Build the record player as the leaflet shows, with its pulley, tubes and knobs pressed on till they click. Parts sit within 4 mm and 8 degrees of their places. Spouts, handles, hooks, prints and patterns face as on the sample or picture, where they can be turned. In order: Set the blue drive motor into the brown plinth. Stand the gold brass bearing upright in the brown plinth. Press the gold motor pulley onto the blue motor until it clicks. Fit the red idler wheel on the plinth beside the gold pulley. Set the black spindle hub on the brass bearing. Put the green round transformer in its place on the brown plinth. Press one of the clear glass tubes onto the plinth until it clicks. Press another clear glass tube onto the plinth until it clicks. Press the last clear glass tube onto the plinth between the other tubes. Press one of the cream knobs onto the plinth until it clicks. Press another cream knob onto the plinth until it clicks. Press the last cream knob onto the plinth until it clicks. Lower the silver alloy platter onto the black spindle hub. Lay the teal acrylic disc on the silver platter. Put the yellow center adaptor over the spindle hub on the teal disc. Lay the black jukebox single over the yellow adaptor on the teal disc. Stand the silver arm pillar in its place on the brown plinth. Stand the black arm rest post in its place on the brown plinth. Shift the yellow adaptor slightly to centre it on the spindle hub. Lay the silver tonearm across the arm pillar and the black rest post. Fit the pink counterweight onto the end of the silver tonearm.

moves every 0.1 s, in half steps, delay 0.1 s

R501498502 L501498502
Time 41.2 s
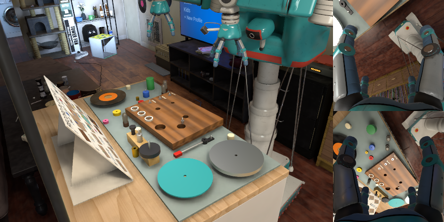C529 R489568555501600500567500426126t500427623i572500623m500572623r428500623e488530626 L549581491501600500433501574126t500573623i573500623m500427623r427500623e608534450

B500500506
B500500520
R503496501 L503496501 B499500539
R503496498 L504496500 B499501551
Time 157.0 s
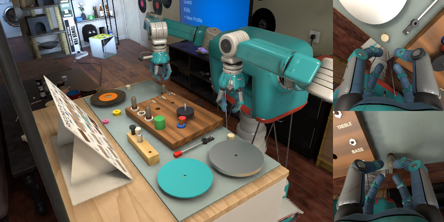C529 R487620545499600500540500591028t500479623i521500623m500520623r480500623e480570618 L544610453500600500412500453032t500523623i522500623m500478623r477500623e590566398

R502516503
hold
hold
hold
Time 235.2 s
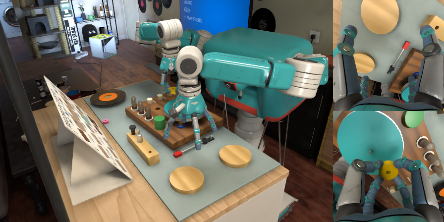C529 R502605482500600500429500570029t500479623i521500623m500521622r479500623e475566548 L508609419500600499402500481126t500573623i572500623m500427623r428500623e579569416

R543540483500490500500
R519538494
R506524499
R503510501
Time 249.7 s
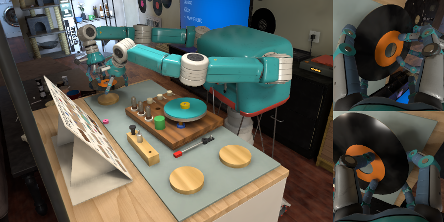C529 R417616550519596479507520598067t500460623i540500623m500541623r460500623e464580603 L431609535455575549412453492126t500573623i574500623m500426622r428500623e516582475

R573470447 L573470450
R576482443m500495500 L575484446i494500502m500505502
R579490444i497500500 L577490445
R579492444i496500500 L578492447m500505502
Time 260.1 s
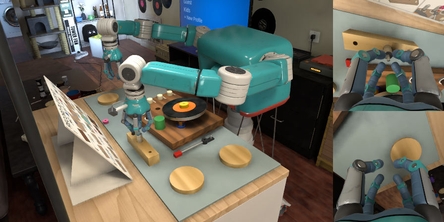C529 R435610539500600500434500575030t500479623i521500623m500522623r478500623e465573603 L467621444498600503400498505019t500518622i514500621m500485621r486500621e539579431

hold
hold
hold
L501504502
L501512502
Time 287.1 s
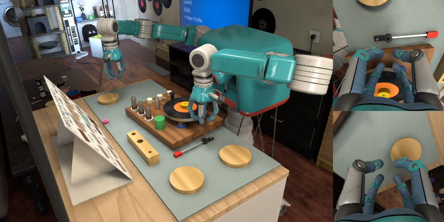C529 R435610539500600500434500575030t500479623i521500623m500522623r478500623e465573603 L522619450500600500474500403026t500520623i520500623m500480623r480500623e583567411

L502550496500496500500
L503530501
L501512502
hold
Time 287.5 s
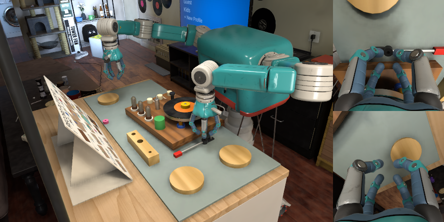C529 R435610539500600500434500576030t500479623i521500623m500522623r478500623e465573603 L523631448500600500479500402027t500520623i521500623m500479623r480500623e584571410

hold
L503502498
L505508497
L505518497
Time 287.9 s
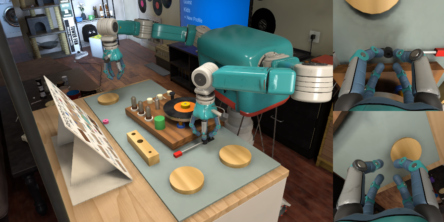C529 R435610539500600500434500576030t500479623i521500623m500522623r478500623e465573603 L523632448500600500479500402027t500520623i521500623m500479623r479500623e585571410

L503522498e498500501
L503518501e498498501
L501510502e497504499
L505506497
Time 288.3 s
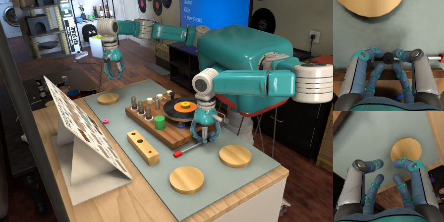C529 R435610539500600500434500575030t500479623i521500623m500522623r478500623e465573603 L523636447500600500479500402027t500520623i521500623m500479623r480500623e584572410

L508504493
hold
L503500498
hold
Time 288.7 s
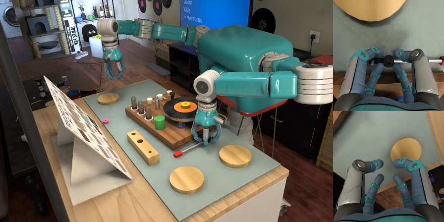C529 R435610539500600500434500576030t500479623i521500623m500522623r478500623e465573603 L524637446500600500479500402027t500520623i521500623m500480623r479500623e585572410

Lt500495500i494500500m500505500
hold
L502502499t500495500i494500500m500505500
L502502499t500495500i494500500m500499500
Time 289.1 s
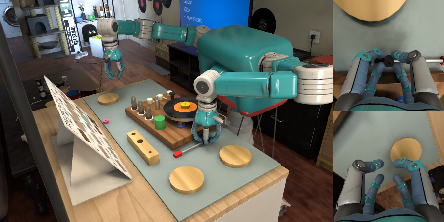C529 R435610539500600500434500576030t500479623i521500623m500522623r478500623e465573603 L524637446500600501479501402019t500515623i515500624m500483623r479500623e586572410

Lt500495500i494500500m500498500
Lt500495500i494500500
Lt500495500i494500500
Lt500500499i493500499
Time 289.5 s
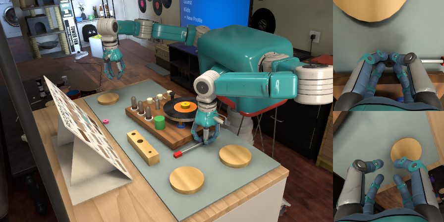C529 R435610539500600500434500576030t500479623i521500623m500522623r478500623e465573603 L524637446500600500479500402016t500511624i510500624m500482622r479500623e586572410

Lt500493496i490500494m500508497r510500496
Lt500487491i481500486m500518491r520500490
Lt500482489i475500481m500524486r527500485
hold
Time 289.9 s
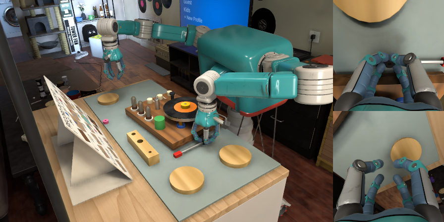C529 R435610539500600500434500575030t500479623i521500623m500522623r478500623e465573603 L524637446500600500479500402012t500509622i507500623m500484622r480500623e586572410

Li477500483
hold
Lt500485490
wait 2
L501482502
L501464502
L499434503498502501500
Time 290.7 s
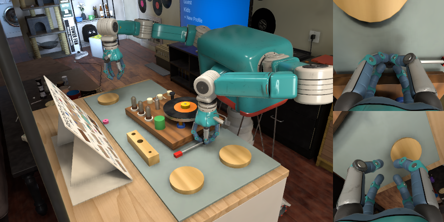C529 R435610539500600500434500575030t500479623i521500623m500522623r478500623e465573603 L524636446500600500479500402011t500508622i507500622m500484621r480500623e586572410

L498412505498508501500t500486491i478499484m499522487r526499485
L493414511500520500500i478499484m499522487r526499485
L488432519500528500500i478499484m499522487r526499485
L485458522500534500500i478499484m498522487r526499485
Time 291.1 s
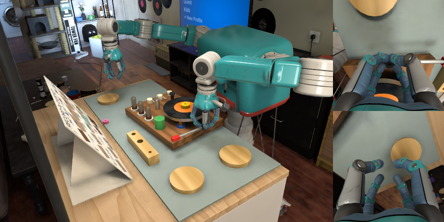C529 R435610539500600500434500576030t500479623i521500623m500522623r478500623e465573603 L523621448500600500472500404011t500508622i507500622m500484621r480500623e586567411

L483478523500536500500i478499485m498522487r526499485
L483490523500538500500i478499485m498523487r526499485
L483492523500538500500i478499485m498523487r526499485e472496507
L483492523500538500500i478499484m498523486r526499484e473492509
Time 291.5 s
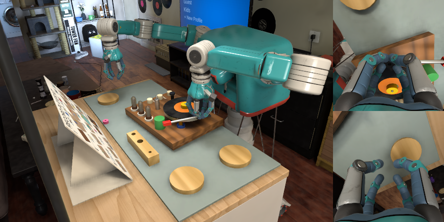C529 R435610539500600500434500576030t500479623i521500623m500522623r478500623e465573603 L519615452500600500447500415011t500508622i507500622m500484621r480500623e579566412

L483490523498538501500i478498484m498523486r526498484
L483492523499538503500t499486492i479498485m498523487r526498485
L483492523501536502500t499486492i479498485m498523487r526498485
L485492522500536500500t499486491i479498484m497523486r526498484
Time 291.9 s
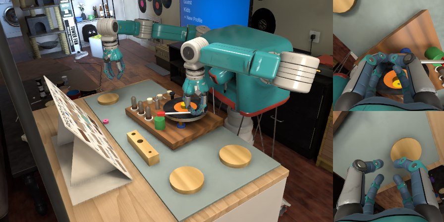C529 R435610539500600500434500575030t500479623i521500623m500522623r478500623e465573603 L515614458500600500423500437011t500508622i507500622m500484621r480500623e572565415

L485490522500538500500t499486491i479498484m497523486r526498484
L483490523500538500500t499486491i479498484m497523486r526498484
L483490523500538500500t499486492i479498485m497523487r526498485
L483492523498538501500t499486491i479498485m497523486r526498484
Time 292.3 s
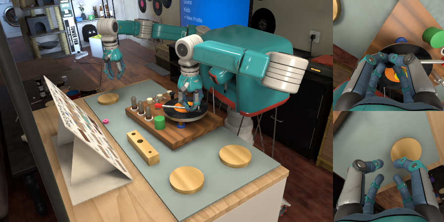C529 R435610539500600500434500575030t500479623i521500623m500522623r478500623e465573603 L511612463500600500408500461011t500508622i507500622m500484621r480500623e565565417

L483492523499536503500t499486491i479498485m497523486r526498484
L483490523501536502500t499486491i479498485m497523486r526498484
L483490523500538500500t499486491i479498485m497523486r526498484
L483492523500538500500t499487491i479498485m497523486r526498484
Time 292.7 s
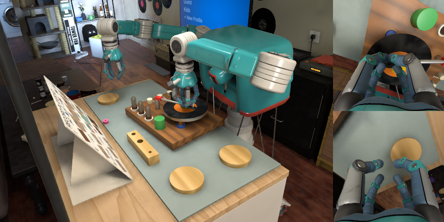C529 R435610539500600500434500576030t500479623i521500623m500522623r478500623e465573603 L507611467500600500401500485011t500508622i507500622m500484621r480500623e561566419

L483490523500536500500t499487492i479498486m497523486r526498484
L485490522500536500500t499487492i480498486m496523486r526498484
L483490523500538500500t499487492i480497486m496523486r527498484
L483492523500538500500t499487492i480497486m496523486r527497484
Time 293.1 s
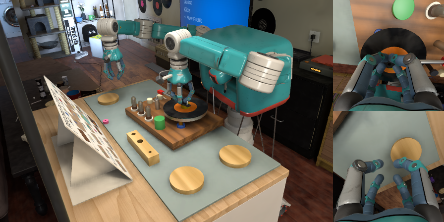C529 R435610539500600500434500576030t500479623i521500623m500522623r478500623e465573603 L503610472500600500401500517011t500508622i507500622m500484621r480500623e553567423

L483492523499538503500t499487492i480497486m496523486r527497484e478496517
L485490522499538503500t499487492i480497486m496523486r527497484
L486490524500538500500t499487492i480497486m496523486r527497484
L483492523500536500500t499487492i480497486m496523486r527497484
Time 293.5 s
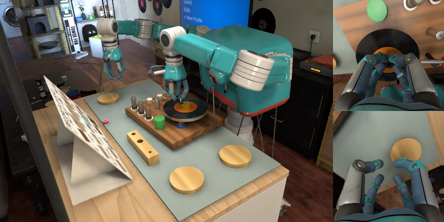C529 R435610539500600500434500575030t500479623i521500623m500522623r478500623e465573603 L499608477500600500411500545011t500508622i507500622m500484621r480500623e548566427

L483492523500536500500t499487493i480497486m496523486r527497484
L483490523500538500500t499487492i480497486m496523485r527497483
L483490523500538500500t499487492i480497486m496523485r527497483
L483492523500538500500t499487492i480497486m496523485r527497483
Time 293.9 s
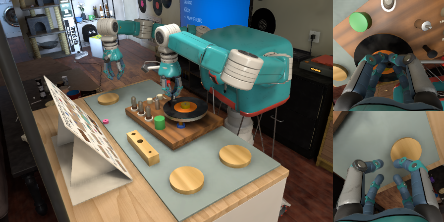C529 R435610539500600500434500576030t500479623i521500623m500522623r478500623e465573603 L495607482500600500427500568011t500508622i507500622m500484621r480500623e542567431

L483492523501538502500t499487492i480497486m496523486r527497483
L485490522501536502500t499487492i481497486m496523486r527497483
L485490522500536500500t499487492i481497487m496523486r527497484
L483490523500538500500t499487492i481497487m496523486r527497483
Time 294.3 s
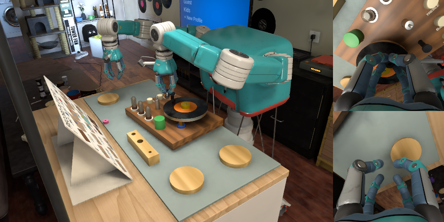C529 R435610539500600500434500576030t500479623i521500623m500522623r478500623e465573603 L491606487500600500449500586011t500508622i507500622m500484621r480500623e538568435

L483490523500538500500t499487492i481497487m496523486r527497483
L483492523498538501500t499487492i481497487m496523486r527497483
L484492525498538501500t499487492i481497487m496523486r527497483e486488524
L486490524500536500500t499487492i481497487m495523486r527497483e492478523
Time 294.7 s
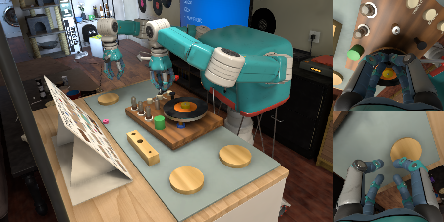C529 R435610539500600500434500576030t500479623i521500623m500522623r478500623e465573603 L487605492500600500472500596011t500508622i507500622m500484621r480500623e534568440

L485490522501536502500t499487492i481497487m495523486r527497483e489482525
L482496522500538500500t499487492i481497487m495523486r527497483
L484502521500536500500t499487492i481497487m495523486r527497483
L489518518500528500500t498487493i481497488m495523486r527497483
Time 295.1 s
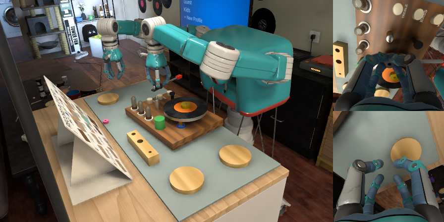C529 R435610539500600500434500575030t500479623i521500623m500522623r478500623e465573603 L483604497500600500504500600011t500508622i507500622m500484621r480500623e531565446

L492530514500520500500t498487493i481497488m495523486r527497483
L496532509500512500500t498487493i481497488m495523486r527497483
L499524503t498487492i481497487m495523486r527497483
L502512499t498487492i481497487m495523485r527497483
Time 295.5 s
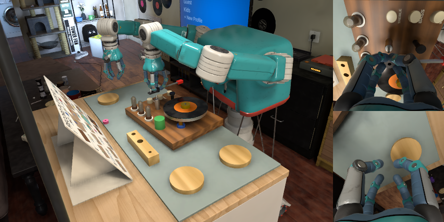C529 R435610539500600500434500575030t500479623i521500623m500522623r478500623e465573603 L481610499500600500517500599011t500509623i507500623m500484621r480500623e529569447

Lt498487492i481497488m495523486r527497483
L503496501t498487492i482497488m495523486r527497483
Lt498487492i482497488m495523486r527497483
Lt498487492i482497488m495523486r527497483
Lt498487492i482496488m495523486r527497483
L499498503t498487492i482496488m495523486r527497483
L496500505501502497500t498487492i482496488m495523486r527497483
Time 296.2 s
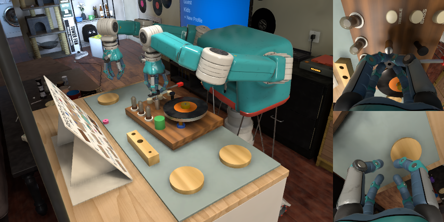C529 R435610539500600500434500575030t500479623i521500623m500522623r478500623e465573603 L481611499500600500517500599011t500508623i507500623m500484621r480500623e529569447

L495502507500502496500t498488492i482496488m495523486r527497483
L495504507500502496500t498488492i482496488m495523486r527497483
L498504504t498488493i482496488m495523486r527497483
L501506502t498488493i482496488m495523486r527497483
